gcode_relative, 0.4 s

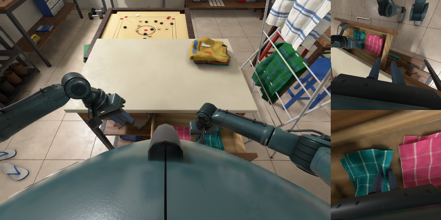R 413 -165 679, 1 -5 -100, 0 100 -5, 15. L 389 146 868, -1 -46 -89, 0 89 -46, 28. Base. Head 0 55. Camera 101 0 1352, 57 0 -82, 0 -100 0

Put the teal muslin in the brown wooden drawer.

T1 G91 G1 X-0.2 Y0.5 Z0.4 A0.3 B-0.1 C0.0 S46.0
